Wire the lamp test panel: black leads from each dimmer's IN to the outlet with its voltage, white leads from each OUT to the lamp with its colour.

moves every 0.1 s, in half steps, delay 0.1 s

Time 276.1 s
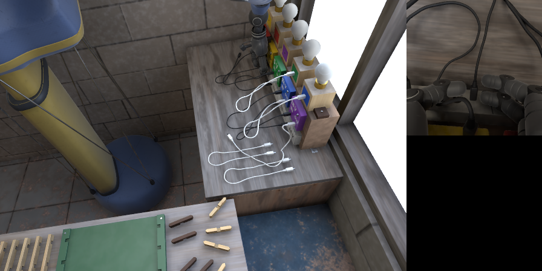C553 R545717501509600501484500599022t500476659i515520660m485520660e514570412

R430468487500496500500e501484469
R407462479498488501500e500478461
R399456473499478503500e500472456
R400450467499468503500e499466450
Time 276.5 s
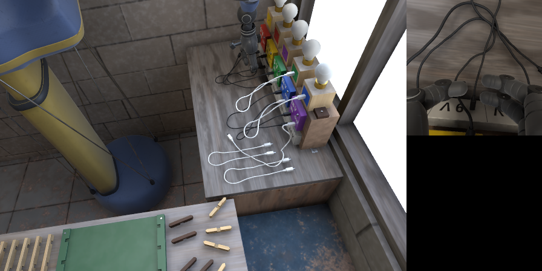C553 R530710498509600502478500598020t500478659i515520660m485520660e514564403

R409446458499460503500e497460446
R416448447498452504500
R429452432498448504500
R440462419496446505500
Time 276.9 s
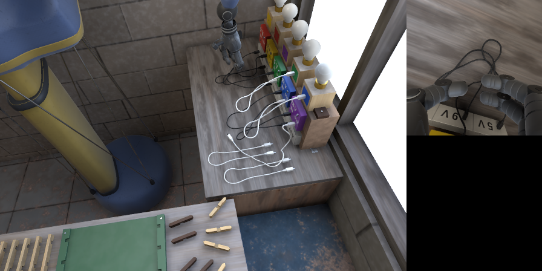C553 R511699488507600504450500586020t500478659i515520660m485520660e512555390

R450470409496442505500e481464414
R461476407498442504500e475466413
R466480404498440504500
R468484401495440503500e462496397
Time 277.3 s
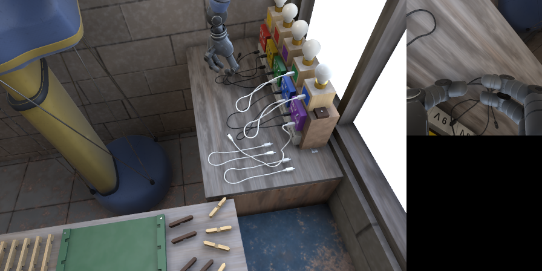C553 R501693468504600505418500558020t500478659i515520660m485520660e507548371

R472488399495440503500e452512389
R477492396495442503500e450504393
R481494395497442502500e447494399
R487502397496444500500e439514397
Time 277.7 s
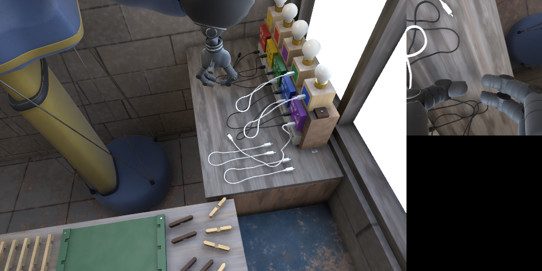C553 R496691446500600503402500517020t500478659i515520660m485520660e496548348

R497508394496448500500
R510520397496452500500
R523536404497456499500
R533552421497464499500
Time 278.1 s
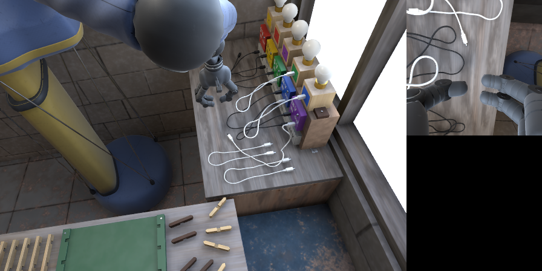C553 R496693426499600502401499483020t500478659i515520660m485520660e486551334

R535568445497476499500
R530566471499486498500e496538500
R520550491499494498500e498536501
R509530499
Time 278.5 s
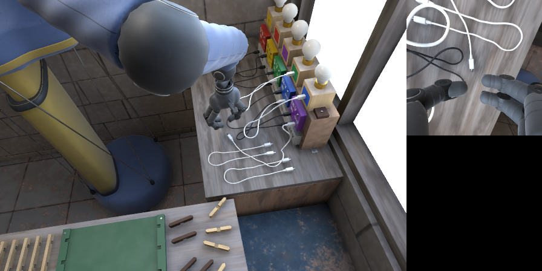C553 R504708413499600500407499464020t500478659i515520660m485520660e482558329

R502510503
hold
hold
hold
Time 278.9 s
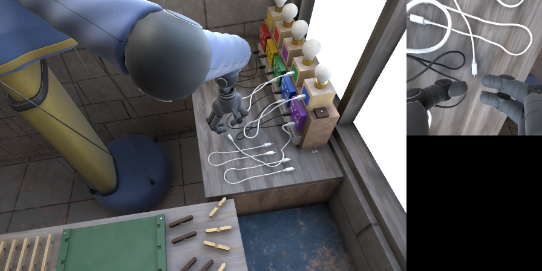C553 R505711413499600500407499464020t500478659i515520660m485520660e482559330

hold
R501496502
hold
hold
